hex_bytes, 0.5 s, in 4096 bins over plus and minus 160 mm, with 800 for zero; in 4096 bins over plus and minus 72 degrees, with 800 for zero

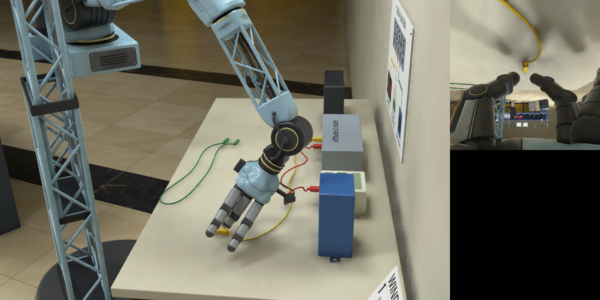R -26 746 1246, -56 82 10, -22 -3 -98, 18, tips 0 -22 176, 30 125 156, 0 20 178, -30 124 157. Base. Camera 1579, -2 41 91, 100 5 0

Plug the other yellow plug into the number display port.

8A381192E7FC8007F7E07800800800800800800800800800800800800800800800
